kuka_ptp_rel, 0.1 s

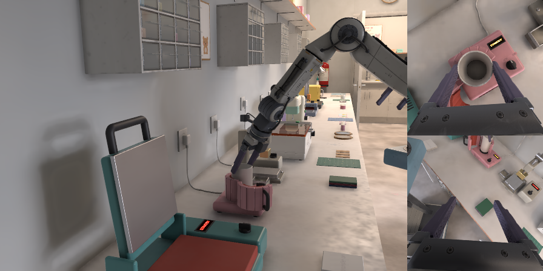R joints 3 3 129 57 62 50, 587 -22 333, 6 74 -68, 100 0 9, 80. L joints 51 40 102 54 19 98, 671 572 147, 47 16 -87, 32 -95 0, 68. Torso joints 822. Camera -390 1199 501, 89 -41 -19, -42 -91 -2

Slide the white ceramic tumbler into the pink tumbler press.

L: PTP_REL {A1 -0.01, A2 0.33, A3 0.04, A4 0.96, A5 -0.20, A6 -0.99}
L: GRIP(58.1)
